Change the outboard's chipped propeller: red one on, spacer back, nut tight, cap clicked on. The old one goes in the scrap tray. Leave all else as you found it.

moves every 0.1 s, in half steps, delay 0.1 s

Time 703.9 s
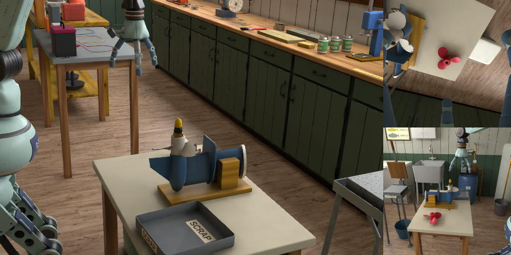C521 R455593628499600500475500597142t500418647i571541647m429541647e373513647

hold
B500498500
B500493500
B500487500
B500481500
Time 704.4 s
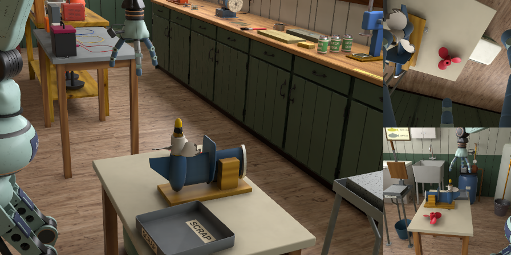C521 R456593626499600500475500597142t500418647i571541647m429541647e373513644

B500475500
B500470500
B500467500
B500466500
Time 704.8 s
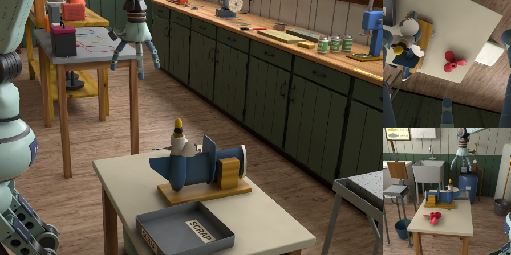C521 R459593614499600500475500597142t500418647i571541647m429541647e376513632

B500466500
B500467500
B500469500
B500472500
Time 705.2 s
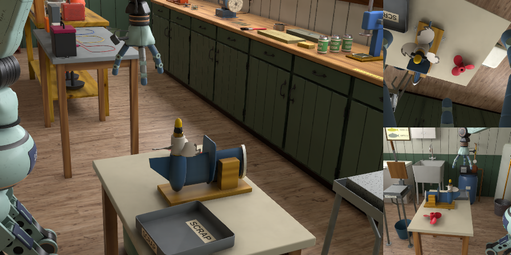C521 R463593600499600500475500597142t500418647i571541647m429541647e380513618

B500477500
B500483500
B500488500
hold
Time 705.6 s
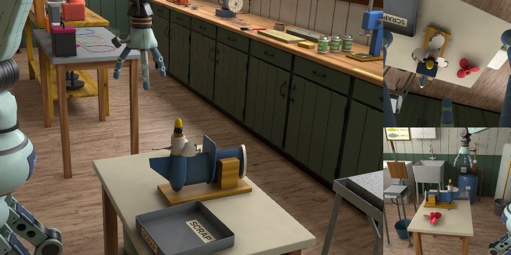C521 R465594592499600500475500597142t500418647i571541647m429541647e382513610

hold
hold
hold
hold
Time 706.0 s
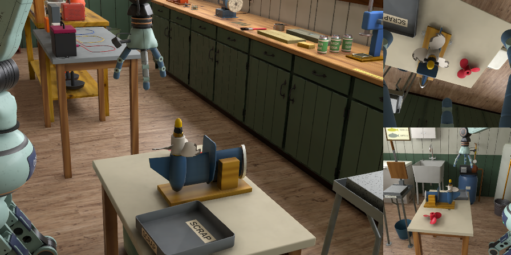C521 R465593592499600500475500597142t500418647i571541647m429541647e382513610

hold
hold
hold
R518508505t500511500i491495500m509495500
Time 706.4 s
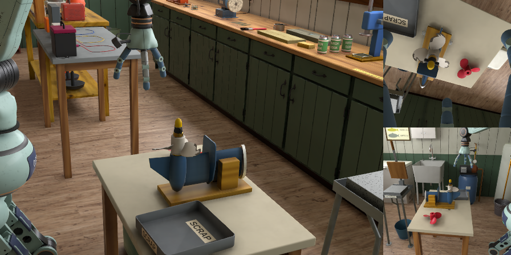C521 R465593592499600500475500597142t500418647i571541647m429541647e382513610

R538516511t500512500i490494500m510494500
R563526521502500499500t500511500i490495500m510495500
R579534528t500507499i491495499m509495499
R582544529t500506500i491495500m509495500
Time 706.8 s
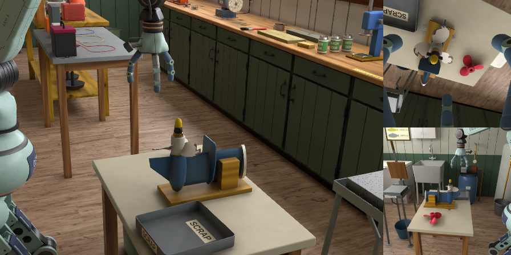C521 R477599596499600500475499597120t500431647i559534647m441534647e393519609

R578554526499500498500t500505500i491494500m509494500
R561564521t500506500i490494500m510494500
R539570513t500507500i490494500m510494500
R518560505t500508500i490494500m510495500
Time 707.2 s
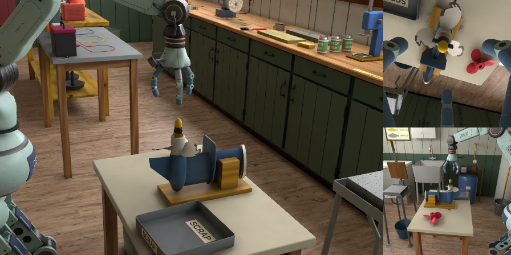C521 R490610600499600500475500597101t500438647i549528647m451528647e405527610

R506546501t500508500i490494500m510494500
R500524500t500508500i490494500m510494500
Rt500508500i490494500m510494500
Rt500508500i489494500m511494500
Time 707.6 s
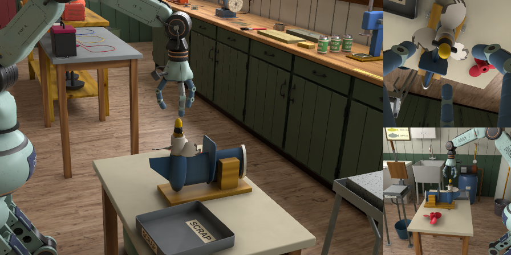C521 R491618601500600500475500597076t500448647i537521647m463521647e409530610

Rt500511500i494497500m506497500
Rt500512500i495497500m505497500
Rt500512500i497498500m504498500
Rt500502499i498499499m502498499
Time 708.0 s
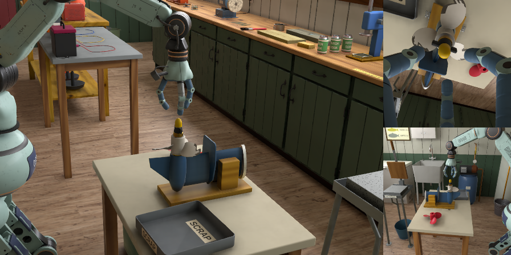C521 R491618601500600500475500597053t500462647i529516647m471517647e409530610

Rt500509497i485492495m515492495
R500502500t500505500i499499500m501499500
R504516500t500512497i487493495m513493495
R509530499t500501501i506503502m494503502
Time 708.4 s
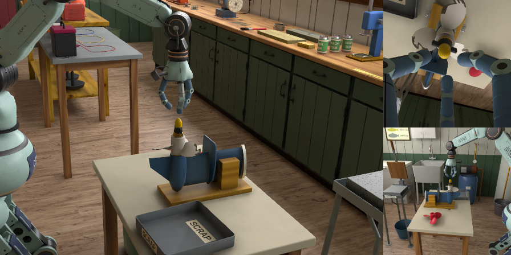C521 R491620601500600500475500597037t500470645i522513645m479512645e409530610

R509538499t500499501
R504542500
R500538500
R498532501
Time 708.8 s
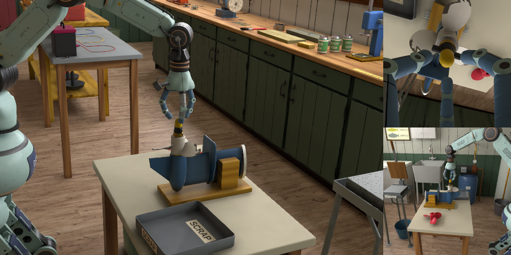C521 R493628600500600500475500597045t500469646i526515646m474515646e412533609

R500520500
hold
hold
hold
R499500498
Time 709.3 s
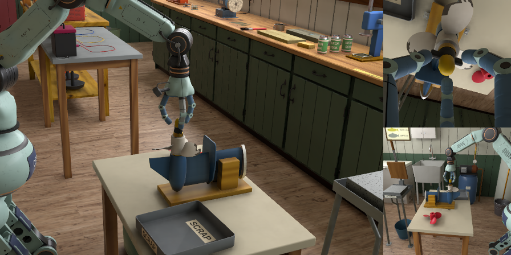C521 R492631600500600500475500597045t500469646i526515646m474515646e413534609

Rt500505500i496498500m504498500
R499500498
Rt500505500i496498500m504498500
Rt500505500i496498500m504498500
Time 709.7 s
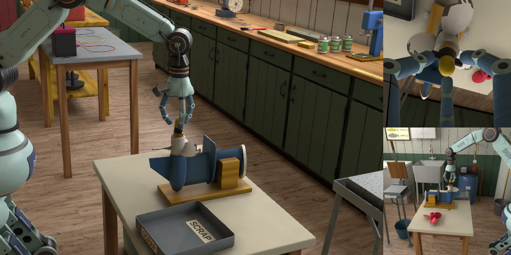C521 R492631600500600500475500597038t500473646i524514646m477514646e413534609

Rt500505500i496498500m504498500
Rt500505500i496498500m504498500
Rt500505500i496498500m504498500
Rt500505500i496498500m504498500
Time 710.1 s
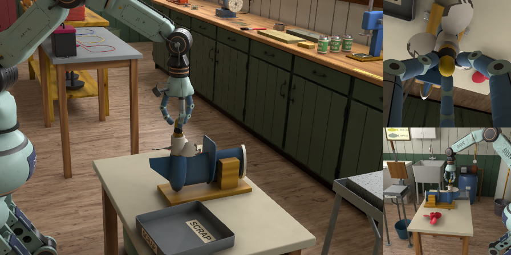C521 R492631600500600500475500597027t500480646i519511647m481511646e413534609

Rt500505500i496497500m504497500
Rt500505500i496497500m504497500
Rt500499500i496497500m504497500
Rt500501499i499499499m501499499
Rt500514493i484491491m516491491
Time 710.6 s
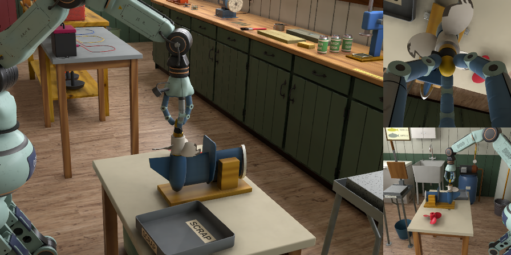C521 R492630600500600500475500597020t500482647i515508647m485509647e413534609

Rt500527485i471484478m529484478
Rt500533478i463479467m537479467
R500492500
R500482500i465479468m535479468
R500474500
R498478501
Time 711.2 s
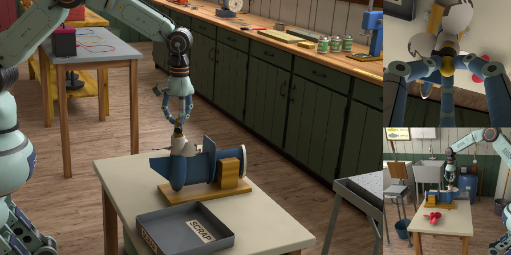C521 R492628600500600500475500597015t500485646i513508645m487508645e412533609

hold
Rt500529481i467480470m533479470
R500500500
hold
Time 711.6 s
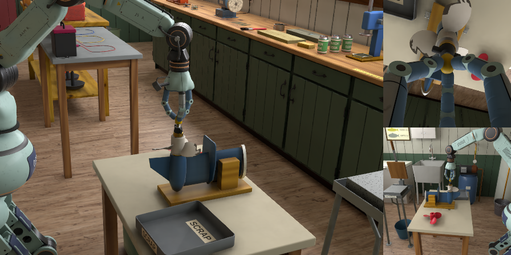C521 R492626600500600500475500597012t500486645i512508645m488508645e412532609

R500496500t500526483i470480473m530480473
R498480504502504499500t500522487i475483480m525483480
R493466511502510499500t500519490i478485484m522485484
R477466538500520500500t500516492i481487487m519486487
